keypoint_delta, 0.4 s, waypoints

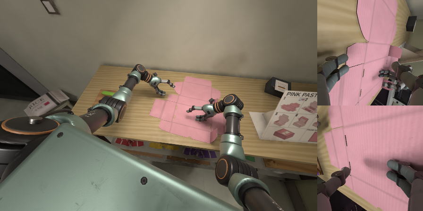R 222 657 380, -59 79 18, 76 61 -22, 68, tips 0 -46 145, 12 39 146, -12 39 146. L 65 620 557, 80 59 -9, 58 -81 -7, 81, tips 0 49 146, 12 -49 146, -12 -48 146. Base. Camera 697, 0 82 57, 100 0 0

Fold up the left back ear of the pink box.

R498509501490493501506507495t500501500i500511501m500512501 L500502502501500500501500500t500500500i500500500m500500500 B500500500
